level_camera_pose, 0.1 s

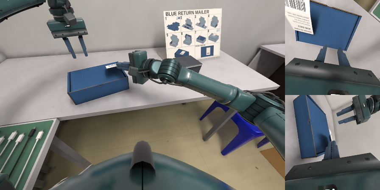R -92 228 399, -83 20 51, -10 -97 22, 0. L -264 200 444, 0 100 -1, -90 -1 -44, 35. Base. Head 0 45. Camera 365, 0 71 71, 100 0 0
R477557350417520551490403522000 L434550361500600499410499456035 B500500500 E500500

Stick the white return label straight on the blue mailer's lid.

R465557347416520550490403522000
